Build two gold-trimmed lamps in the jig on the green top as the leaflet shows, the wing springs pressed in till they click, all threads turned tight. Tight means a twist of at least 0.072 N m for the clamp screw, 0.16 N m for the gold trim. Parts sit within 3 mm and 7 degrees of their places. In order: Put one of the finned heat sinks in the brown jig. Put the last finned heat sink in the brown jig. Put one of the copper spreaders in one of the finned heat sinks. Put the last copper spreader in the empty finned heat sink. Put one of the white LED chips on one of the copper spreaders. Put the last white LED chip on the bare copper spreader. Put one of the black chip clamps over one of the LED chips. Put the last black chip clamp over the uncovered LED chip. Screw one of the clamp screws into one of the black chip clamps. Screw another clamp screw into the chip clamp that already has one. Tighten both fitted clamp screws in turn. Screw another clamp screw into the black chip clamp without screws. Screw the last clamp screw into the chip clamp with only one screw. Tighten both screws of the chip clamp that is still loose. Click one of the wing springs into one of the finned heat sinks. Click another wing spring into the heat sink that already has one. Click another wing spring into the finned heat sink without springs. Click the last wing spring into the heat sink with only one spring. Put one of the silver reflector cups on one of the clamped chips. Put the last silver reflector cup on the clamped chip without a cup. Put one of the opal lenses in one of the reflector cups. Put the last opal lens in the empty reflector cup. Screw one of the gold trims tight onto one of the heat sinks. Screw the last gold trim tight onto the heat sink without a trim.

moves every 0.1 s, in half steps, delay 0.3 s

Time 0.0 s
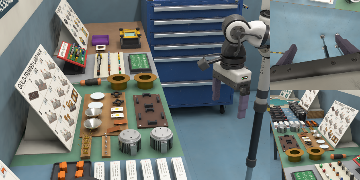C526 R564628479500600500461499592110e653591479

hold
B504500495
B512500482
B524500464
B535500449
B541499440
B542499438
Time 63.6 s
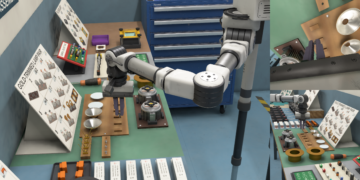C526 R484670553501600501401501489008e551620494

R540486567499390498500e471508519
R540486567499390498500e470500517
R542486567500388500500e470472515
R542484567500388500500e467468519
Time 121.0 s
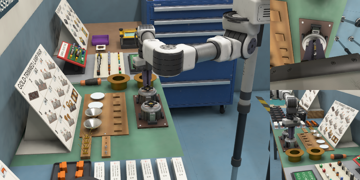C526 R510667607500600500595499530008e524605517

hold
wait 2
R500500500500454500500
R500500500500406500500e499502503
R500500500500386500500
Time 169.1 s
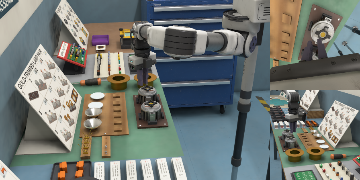C526 R503661591500600501576499565015e536588507

R456516395500468500500
R457518397500468500500
R455520397498468501500
R455520397497468499500
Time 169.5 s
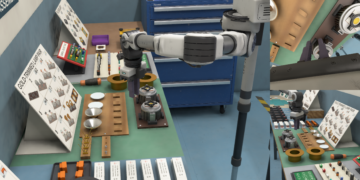C526 R493664568501600501558499581020e548590497

R457522397499468498500
R457522397500466500500
R457524397498466501500
R457524397498468501500
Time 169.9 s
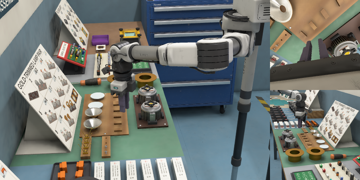C526 R484668547501600501538498593020e555593493

R457526401498468501500
R461526410499468503500
R470522432501468502500
R480518454500470500500
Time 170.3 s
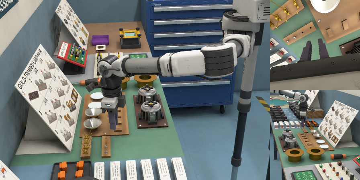C526 R475674525501600501514499599020e557597491

R489510479498480501500
hold
R500500500
hold
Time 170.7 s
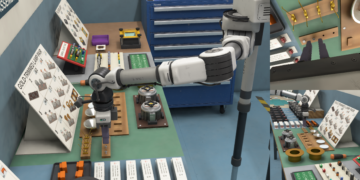C526 R470677514501600501494499600020e556600491

hold
R500520500
R501538497
R501534497
hold
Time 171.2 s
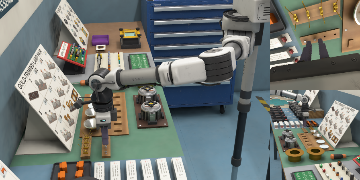C526 R470678514500600501494499600020e556601491

R498502501
R500500500500500500480
hold
hold
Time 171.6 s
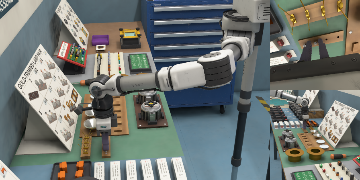C526 R470683514500600501494499600020e556603491

hold
hold
hold
hold
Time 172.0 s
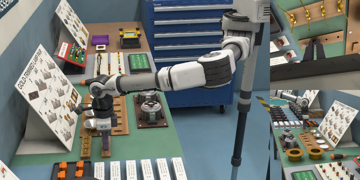C526 R470683514500600501494499600008e556603491

hold
R500486500
R501472502500492500500
R506470508500452500500
R514476516499408498500
R523480527499386498500
R530478535499382498500
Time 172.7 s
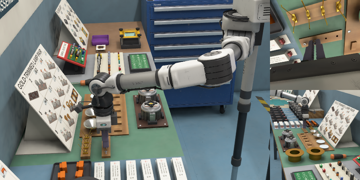C526 R471679514500600501480499598008e556600491

R538478542500382500500
R542478545500382500500
R545478548502380499500
R545480548501380497500
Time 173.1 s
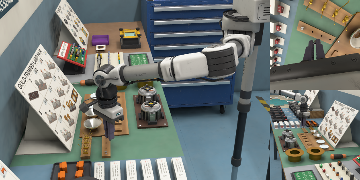C526 R476675520500600501419500559008e559593490

R545480548499380498500
R544482551499382498500e510446513
R544482551500382500500
R543482549500382500500
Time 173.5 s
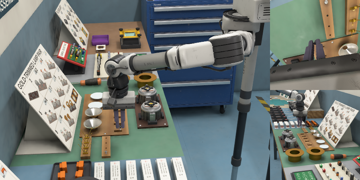C526 R486670531500600501406500466008e563584491

R542484547499384498500
R542486545501388497500e509480505
R542486545500390500500e511500495
R542486545500392500500e511504495
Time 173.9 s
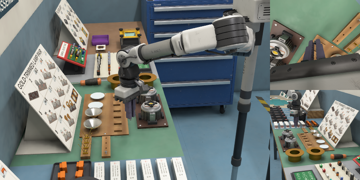C526 R494666540500600500454500411008e565573495

R540488546499392498500e506510493
R538490542499392498500e501504497
R535492539499390498500e500524489
R530492535499388498500e498536486
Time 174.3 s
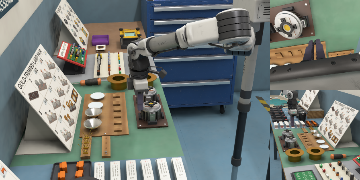C526 R503663550500600501531501405008e567573494

R525496528499386498500e496538486
R520500520499384498500e495522493
R513502514499400498500e496504500
R505502507500444500500
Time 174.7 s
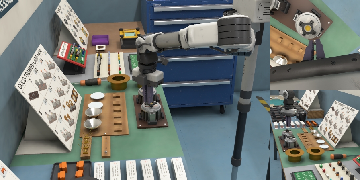C526 R511662559501600501594500467008e567579492

R501500502500482500500
hold
hold
R498508501500484500500
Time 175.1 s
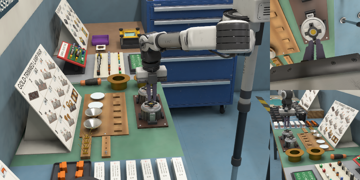C526 R512662561501600501599499512008e567579492

R496514502500472500500
R498514501500478500500
R500512500
R500514500
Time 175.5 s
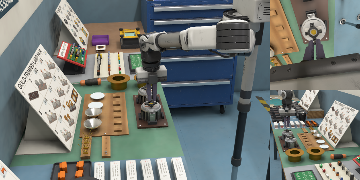C526 R512663561501600501598499520008e566579492

R500514500
R498512501
R500508500
hold
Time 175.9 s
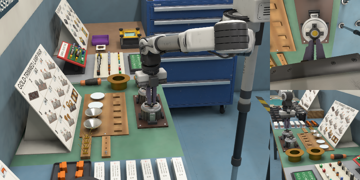C526 R512666561501600501597499526008e565580492

R499504498
hold
hold
R499504498500548500500
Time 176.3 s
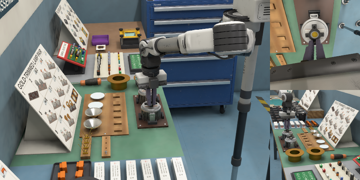C526 R512667561501600501597499526008e565580492

R499504498500598500500
R497504499500620500500
R497504499501622502500
R497504499501622502500e500528491
R497504499501622502500
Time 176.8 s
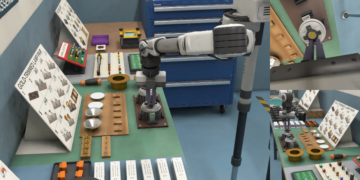C526 R512667561501600501596499471008e564583491

R498504501503622501500
R498504501503622501500
R498504501503624501500
R498504501501624502500
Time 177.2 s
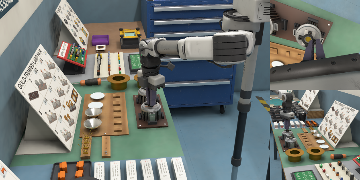C526 R512667561501600501528501404008e564587490

R498504501503622501500
R498504501503622501500
R498504501503622501500e500526496
R498504501503624501500
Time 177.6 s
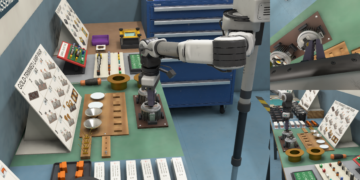C526 R512667561501600500444501417008e564590489

R498504501503624501500
R499502503503622501500
R499502503503622501500
R498502501503622501500
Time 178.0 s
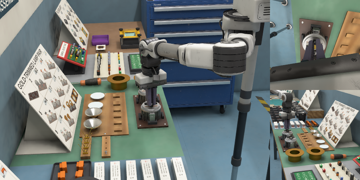C526 R512667561501600501400501492008e565594488

R500502500503622501500
R500502500500624500500
R500502500500624500500
R500502500502622499500
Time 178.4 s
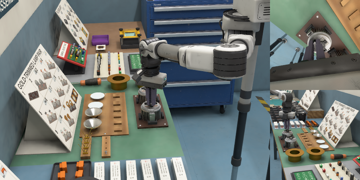C526 R512667561501600501430500572008e565596488

R500502500503622501500e503522497
R499502498501622502500
R499502498501622502500
R499502498500614500510
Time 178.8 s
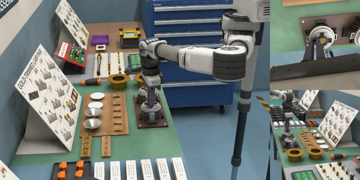C526 R512667561501600501501499600008e565599487

R499502498500574500506
hold
hold
hold
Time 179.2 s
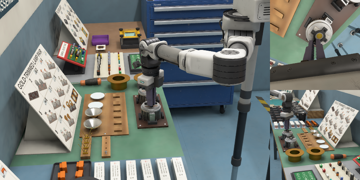C526 R512667561501600501569499573008e565600487

hold
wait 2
R500500500500452500500
R500500500500402500500
R500500500499380498500
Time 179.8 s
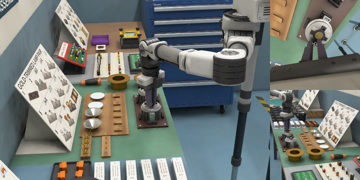C526 R512667561501600501570499572014e565600487

R500500500499378498500
R498500501499378498500
R501500502500378500500e501494502
R501500502498378501500
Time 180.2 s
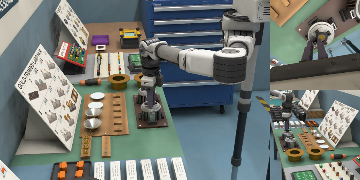C526 R512667561501600501510499599014e565598487

R500500500497378499500
R500500500499378498500
R500500500500378500500e504494498
R500498500500378500500
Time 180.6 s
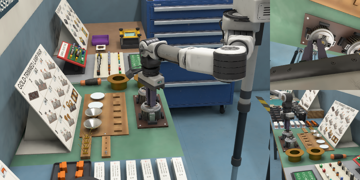C526 R512667561501600500422500562014e565596488

R500500500499378498500
R500500500499378498500
R500500500497378499500
R500500500498378501500
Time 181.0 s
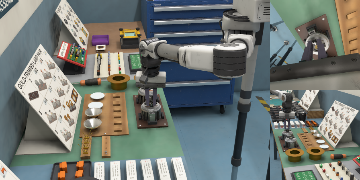C526 R512667561501600501402501478014e565594488

R500500500498378501500
R500500500499378498500
R501500502499378498500e499490503
R500500500500378500500
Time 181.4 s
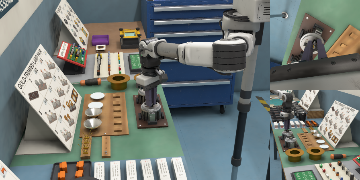C526 R512667561501600501446501416014e565590489

R500498500498378501500
R500498500497378499500
R501500502499378498500
R500500500499378498500
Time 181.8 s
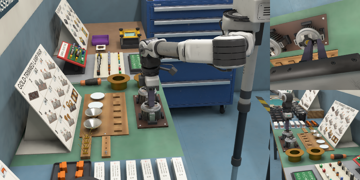C526 R512667561501600501532501405014e565587490

R500500500499378498500
R500500500497378499500e498482505
R500500500498386501486
R500500500498428501500
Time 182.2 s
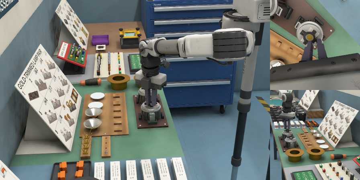C526 R512667561501600501594499465014e564582491

R500500500500472500500
hold
hold
hold
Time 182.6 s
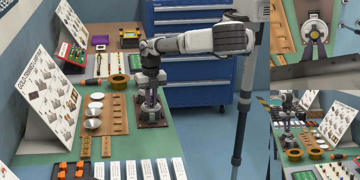C526 R512667561500600501596499529014e564580492

hold
hold
R500500500500508500500
R500500500500550500500
R500500500500594500500
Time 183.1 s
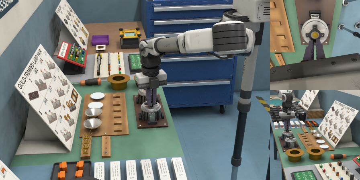C526 R512667561501600501596499530008e564580492

R500500500503618501500
R500500500503622501500
R498500501501622502500
R498500501501624502500e498526495
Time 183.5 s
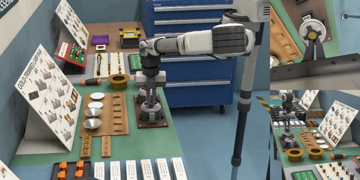C526 R512667561501600501596499473008e564582491

R498500501503624501500
R497500499503622501500
R497500499503622501500
R498500501503622501500
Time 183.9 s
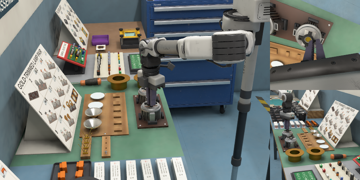C526 R512667561501600501539500408008e564587490

R498502501503624501500
R498502501503624503500
R498502501503622501500
R499502503503622501500e500522496
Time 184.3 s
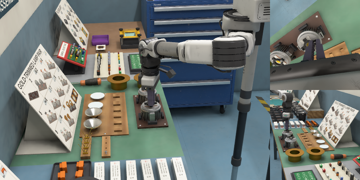C526 R512667561502600500453501412008e564590489

R499502503503624501500
R499502503503624501500
R498500501503622501500
R498500501503622501500
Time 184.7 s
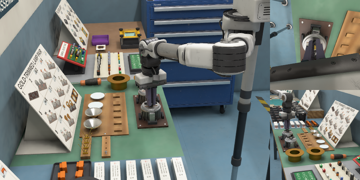C526 R512667561501600501400501493008e565594488

R500500500501624502500
R501502502501624502500
R500500500500622500500e497516499
R500500500500622500500
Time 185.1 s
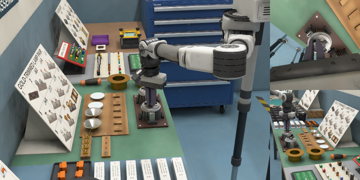C526 R512667561501600501424500566008e565596488

R500500500500622500500
R500500500502624499500
R500500500502624499500
R500500500501614502510
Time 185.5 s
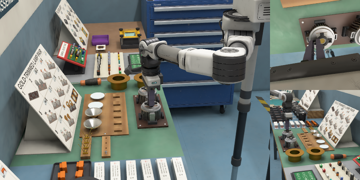C526 R512667561501600501504499600008e565599487

R500500500501572502506
R500500500500528500500
hold
hold
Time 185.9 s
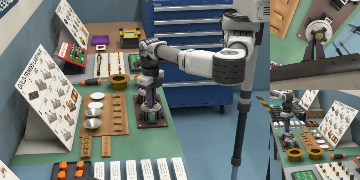C526 R512667561501600501571499570010e565600487

hold
hold
hold
R500500500500450500500
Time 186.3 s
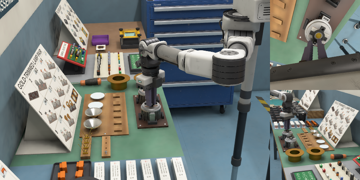C526 R512667561501600501573499569014e564600487

R500500500500400500500
R500500500497380499500e501496497
R500500500497378499500
R500500500499376498500
R500500500500376500500
